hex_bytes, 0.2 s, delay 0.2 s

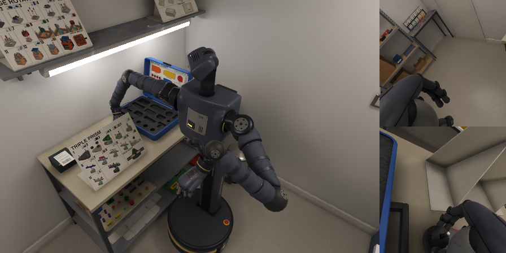R -461 1161 1317, 0 100 0, 32 0 -95, 32, tips 14 22 124, 24 70 126, 6 69 125, -10 41 57, -22 41 52. L 8 807 566, 1 100 0, 86 0 51, 21, tips 15 -29 125, 24 -65 125, 7 -65 125, -10 -41 66, -21 -39 60. Base. Camera 1192, 1 64 77, 100 -2 0

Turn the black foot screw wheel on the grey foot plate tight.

804801801800804C9CD227FA7E180E8018158098008008008058157F6800800800800800800800800800C68800800800800800800800800800800800800800800800800800800
